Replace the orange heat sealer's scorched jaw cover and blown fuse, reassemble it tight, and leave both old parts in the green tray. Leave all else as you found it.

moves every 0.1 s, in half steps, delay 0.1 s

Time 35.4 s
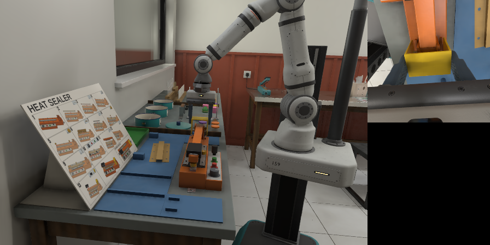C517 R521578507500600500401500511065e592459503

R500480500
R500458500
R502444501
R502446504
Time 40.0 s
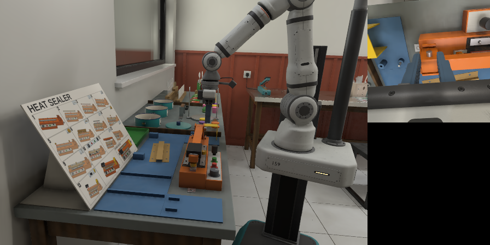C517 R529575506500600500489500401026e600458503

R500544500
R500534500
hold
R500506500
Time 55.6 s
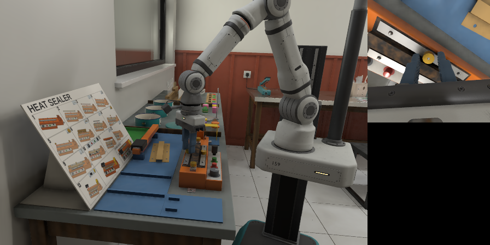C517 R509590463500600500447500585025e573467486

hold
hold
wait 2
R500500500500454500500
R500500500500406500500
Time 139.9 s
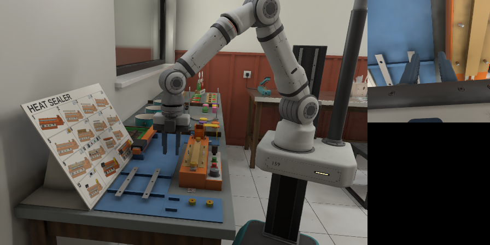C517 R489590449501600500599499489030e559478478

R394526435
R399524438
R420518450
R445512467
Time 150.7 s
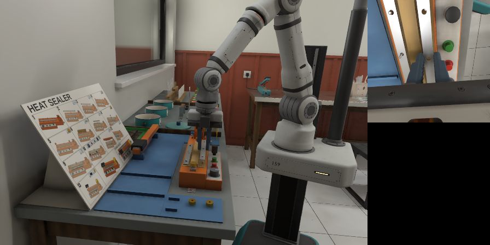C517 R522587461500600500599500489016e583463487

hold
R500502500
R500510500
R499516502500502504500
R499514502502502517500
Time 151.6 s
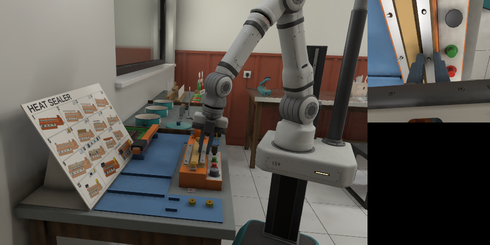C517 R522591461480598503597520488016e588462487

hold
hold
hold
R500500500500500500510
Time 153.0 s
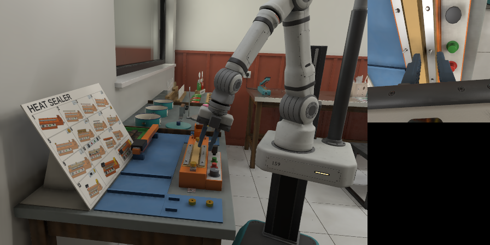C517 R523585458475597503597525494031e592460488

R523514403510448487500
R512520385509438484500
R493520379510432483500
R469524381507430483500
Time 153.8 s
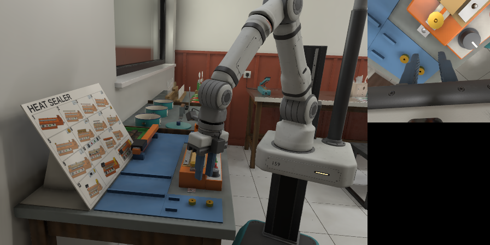C517 R516594415496600501569502572031e571478460

R473526455499472495500
R487512479499486497500
R495504493
hold
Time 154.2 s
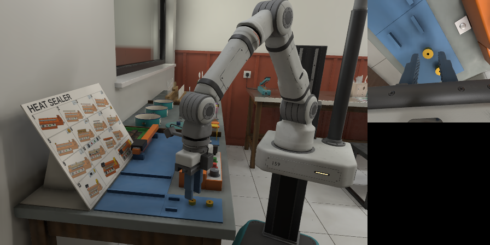C517 R511599406500600500555500584031e566483455

hold
hold
R500512500
R500524500
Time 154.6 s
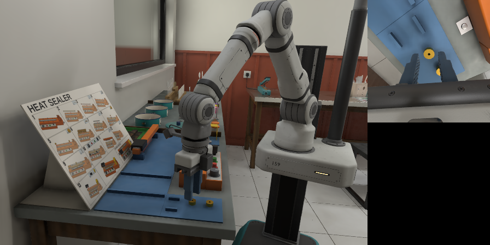C517 R511600406500600500555500583031e566483455

R500524500
R500516500
hold
hold
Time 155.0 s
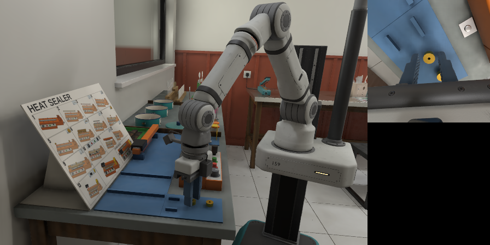C517 R511603406500600500555500583031e564485454

hold
R500500500500500500470
R500500500
hold
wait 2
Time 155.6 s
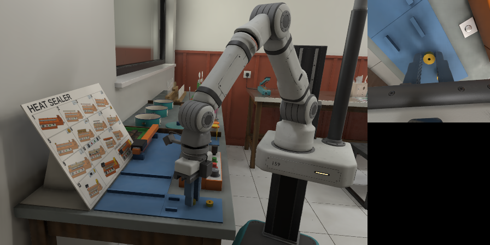C517 R511603406500600500555500583018e564485454

hold
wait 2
R498480503
R490464510500496500500
R471462527500488500500
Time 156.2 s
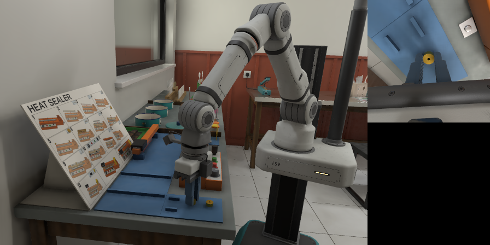C517 R510601407500600500555500583018e565484456

R451474546500480500500
R433478565500474500500
R424474581500468500500
R438470596500462500500
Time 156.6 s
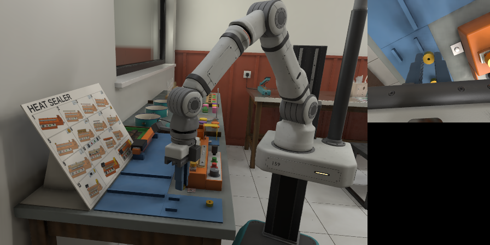C517 R500595418500600500541500591018e561482463

R466470607500458500500
R506470611501458503500
R534472609502462501500
R553474606502464501500
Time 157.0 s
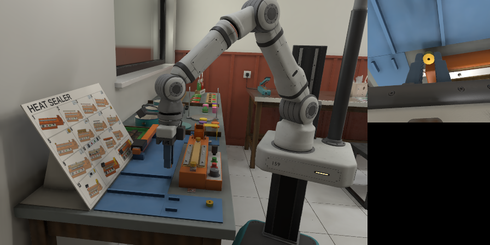C517 R495589440500600499513501599018e565475476

R557476602500466500500
R552478587501470498500
R540486567503476499500
R524502539503486499500
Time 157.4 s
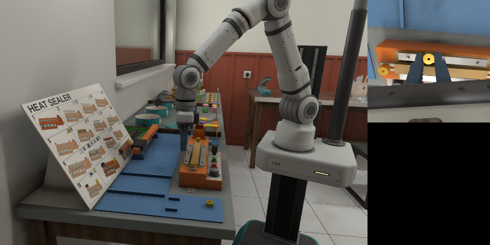C517 R507584459500600499490501600018e575466486

R512512516
R502510504
R500504500500500500500
hold
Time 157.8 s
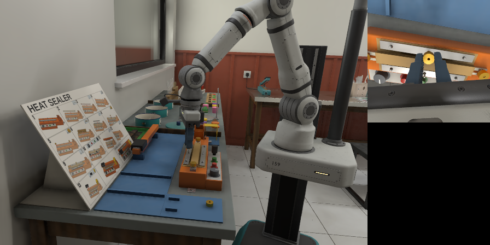C517 R509586463500600500486500599018e575466487

hold
R500508500
R500514500
R498518499
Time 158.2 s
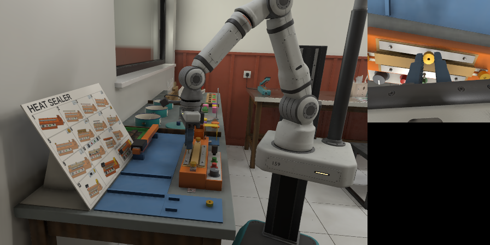C517 R509587463500600500486500599018e575467486

R498516499
R500510500
hold
hold
R500502500500546500500
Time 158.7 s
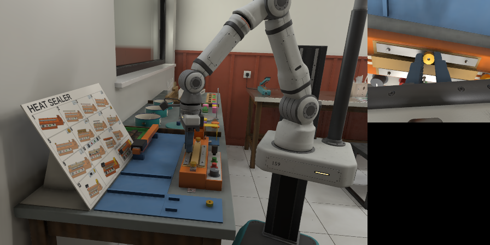C517 R509589463500600500486500599018e573467486

R500502500500592500500
R500502500500614500500
R500502500498616499500
R500502500498618499500
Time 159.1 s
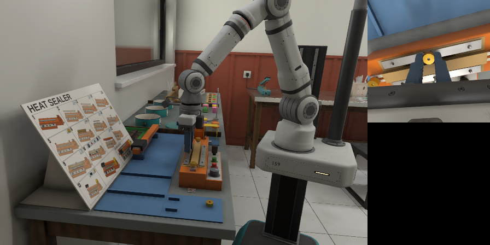C517 R509589463500600500546500589018e573467486

R500502500500618500500
R500502500500616500500
R500502500500616500500
R500502500500618500500
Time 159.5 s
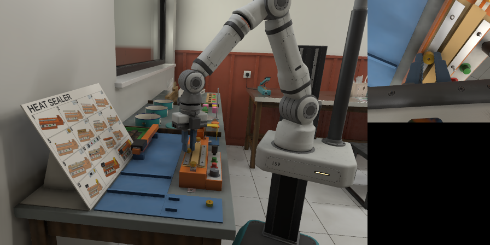C517 R509589463500600500597500526018e573467486

R500502500498618499500
R500502500498616499500
R500502500500616500500
R500502500500618500500
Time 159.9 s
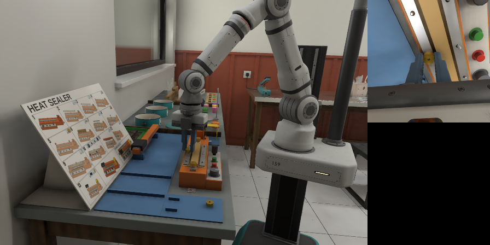C517 R509589463500600500584500446018e573467486

R500502500498618499500
R500502500498616499500
R500502500498616499500
R500502500498618499500
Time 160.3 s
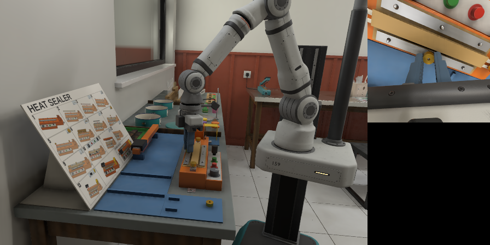C517 R509589463500600500516500401018e573467486

R500502500498618499500
R500502500498616499500
R500502500500616500500
R500502500500618500500
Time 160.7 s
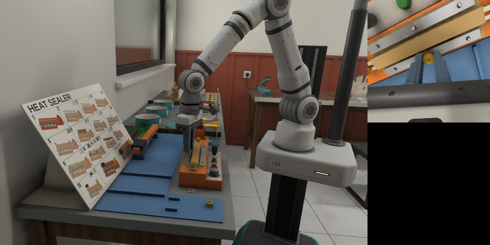C517 R509589463500600500438500422018e573467486

R500502500500618500500
R500502500498616499500
R500502500498616499500
R500502500500618500500
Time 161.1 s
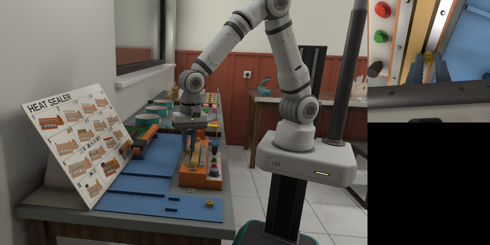C517 R509589463500600500400500493018e573467486

R500502500500618500500
R500502500500618500500
R500502500500610500500
R500502500500570500500
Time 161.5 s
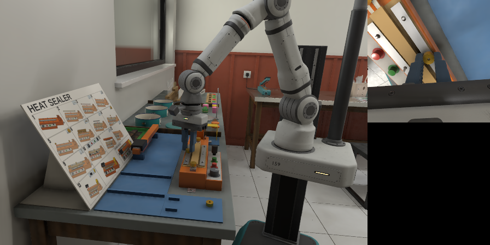C517 R509589463500600500428500570018e573467486

R500502500500528500500
hold
hold
R500502500500500500510
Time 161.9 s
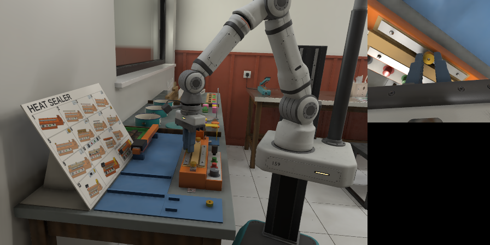C517 R509589463500600500445500583018e573467486

R500500500500492500500
R500500500500454500500
R500500500500412500500
R500500500500390500500
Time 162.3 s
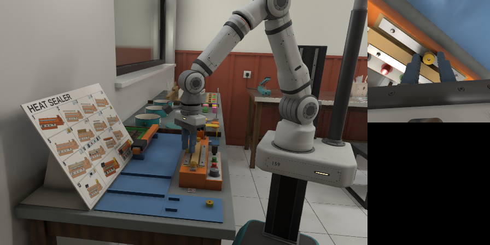C517 R509590463500600500428500569028e573467486

R500500500500384500500
R500498500500384500500
R500498500500384500500
R500500500500384500500
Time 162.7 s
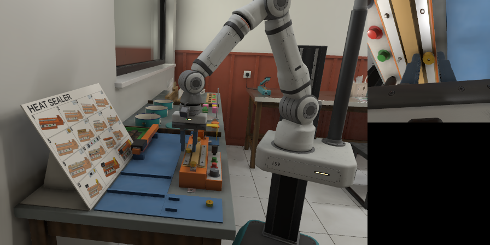C517 R509589463500600500400500494028e573467486

R500500500500384500500
R499500502500386500500
R499500502500386500500
R500500500502384501500
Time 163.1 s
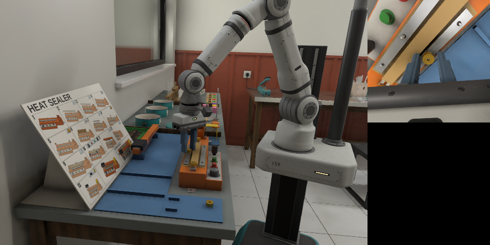C517 R509589463500600500437500422028e573467486

R500500500502384501500
R500500500500384500500
R500500500500384500500
R500500500500384500500
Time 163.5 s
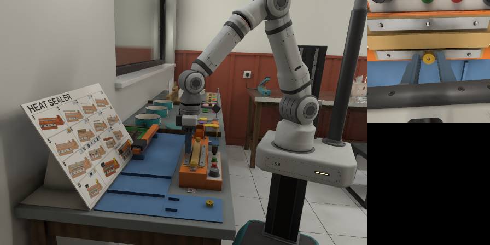C517 R509590463500600500516500401028e573467486

R500498500500384500500
R500500500500386500500
R500500500502386501500
R502500501502384501500
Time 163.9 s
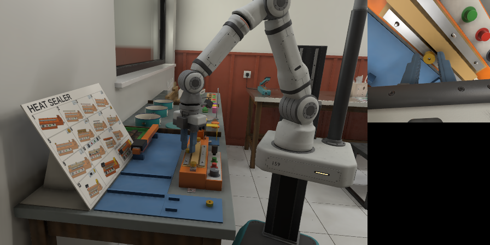C517 R509590463500600500584500445028e573467486

R500500500500384500500
R500500500500384500500
R500500500500384500500
R500498500500384500500
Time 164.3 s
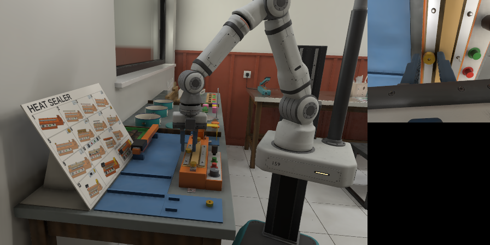C517 R509590463500600500597500526028e573467486

R500498500499384502500
R500500500499384502500
R502500501502386501500
R500500500502386501500
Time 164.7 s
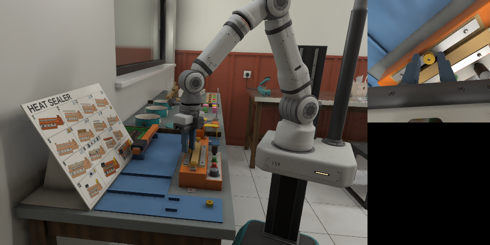C517 R509589463500600499546501589028e573467486

R500500500500392500472
R500500500500430500500
R500500500500482500500
R500500500500542500500
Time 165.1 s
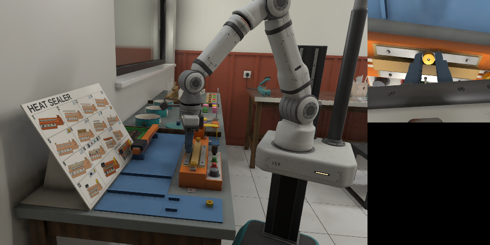C517 R509590463500600500487500599019e573467486

R500500500500588500500
R500500500500610500500
R500500500500616500500
R500500500498616499500
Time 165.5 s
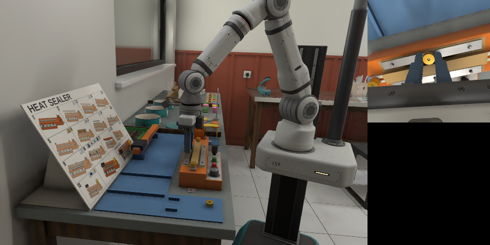C517 R509590463500600500547500588019e573467486

R500500500498616499500
R500500500500616500500
R500500500500616500500
R500500500500614500500
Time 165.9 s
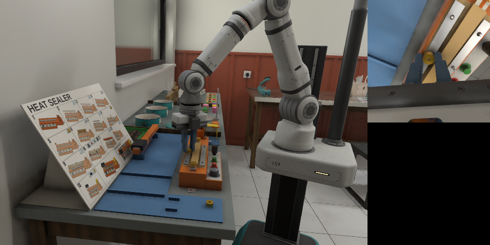C517 R509590463500600500597500525019e573467486

R500500500500614500500
R500500500500616500500
R500500500498616499500
R500500500498616499500
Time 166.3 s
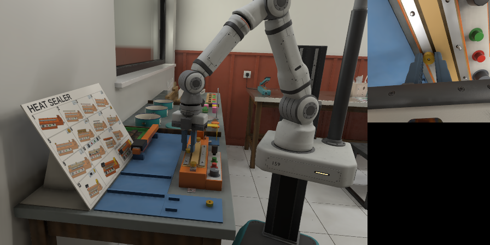C517 R509590463500600500584500445019e573467486

R500500500500616500500
R500498500500616500500
R500498500498616499500
R500498500498616499500
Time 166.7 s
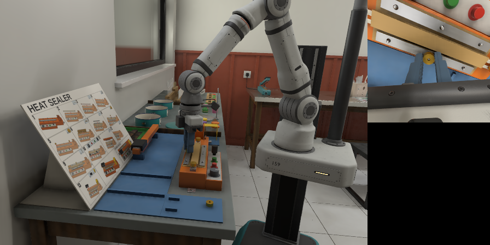C517 R509590463500600500515500401019e573467486

R500498500498616499500
R500498500500616500500
R500498500500616500500
R499498502499616502500
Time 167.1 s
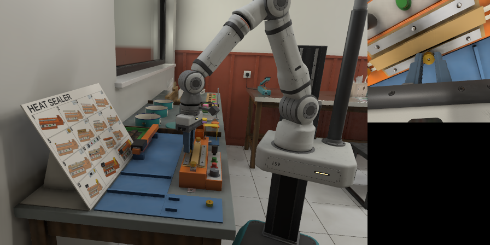C517 R509590463500600500437500422019e573467486

R499498502499616502500
R499498502498616499500
R499498502498614499500
R499498502500614500500
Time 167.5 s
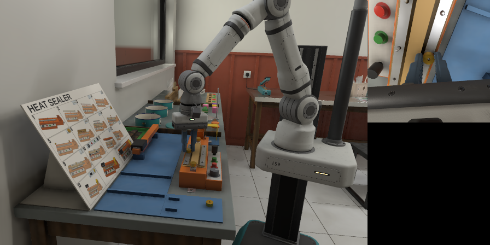C517 R509590463500600499400500495019e573467486

R499498502500616500500
R500498500500616500500
R500498500500608500500
R500498500500570500500
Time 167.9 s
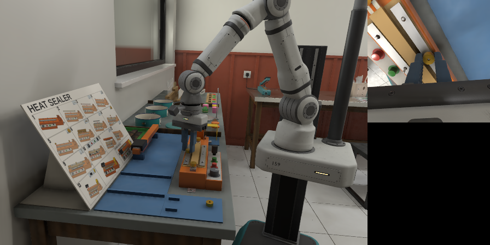C517 R509590463500600500428500570019e573467486

hold
hold
R500498500500500500500
R500498500500500500510
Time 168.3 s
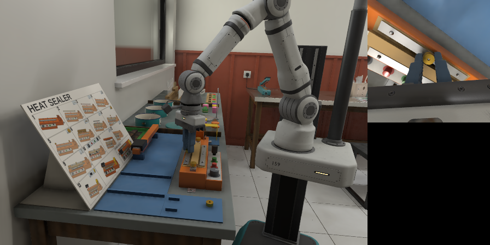C517 R509590463500600500445500583019e573467486

R500498500500500500508
R500500500500492500500
R500502500500454500500
R500500500500412500500
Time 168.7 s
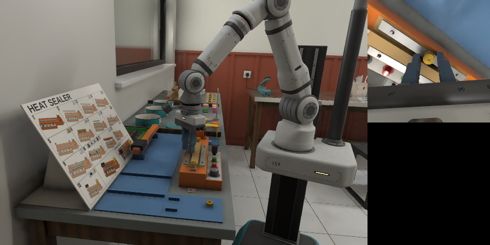C517 R509590462500600500434500575027e573467486

R502500501500390500500
R502500501502384501500
R500500500502384501500
R500498500500384500500
